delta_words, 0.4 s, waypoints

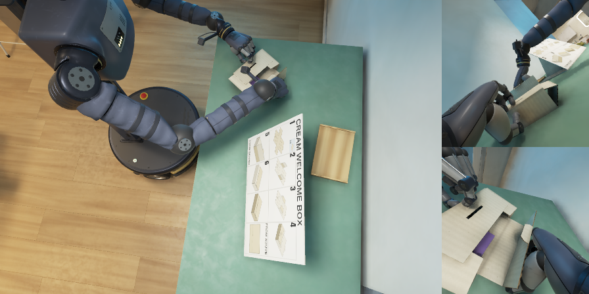R 131 1119 551, -13 99 2, 74 8 67, 29, tips 14 17 107, 16 78 107, 6 43 74, -10 40 66, -22 39 60. L 54 1087 671, 51 65 -56, -44 76 48, 7, tips 18 -32 105, 18 -64 107, 7 -44 66, -10 -42 59, -22 -41 53. Base. Camera 1121, -5 96 29, 100 5 0

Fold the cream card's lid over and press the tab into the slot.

R left 12 up 25 away 15 tipnear 7 cw 9 tipleft 11 open 1t505499500i500500500m500500500r500500499l500500500 L right 1 down 4 tipaway 0 close 7t500497499i500504500m500500500r500500501l500500500 B500500500
